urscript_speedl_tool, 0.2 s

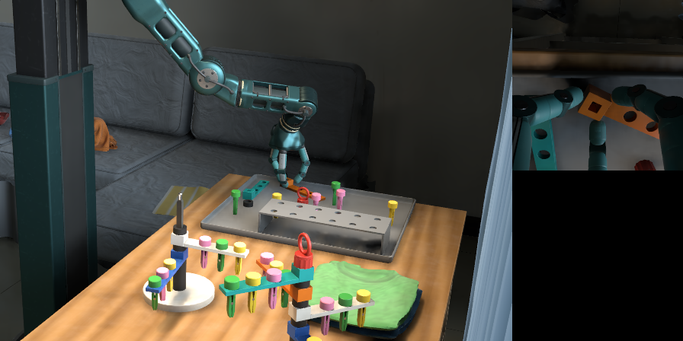R 119 673 1932, 8 100 2, 68 -4 -73, 35, tips 0 -26 153, 22 13 153, -23 13 152. Base. Camera 702, 1 32 95, 100 -5 0

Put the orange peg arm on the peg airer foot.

speedl(in_tool([0.000, 0.000, 0.000, 0.00, 0.00, 0.00]), a=5)
rq_move(212)
set_thumb([0.000, 0.017, 0.000])
set_index([-0.015, -0.009, 0.000])
set_middle([0.011, -0.006, 0.000])
set_base([0.000, 0.000, 0.00])
